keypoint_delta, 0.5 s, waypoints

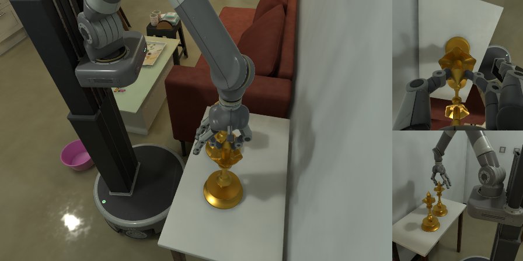R 73 649 519, 0 100 0, -100 0 10, 27, tips 0 -26 175, 30 94 176, 0 24 177, -30 95 176. Base. Camera 1672, -3 74 67, 100 4 0

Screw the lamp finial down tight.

R500500501504500494497500506t500498500i500500500m500503500r500500500 B500500500
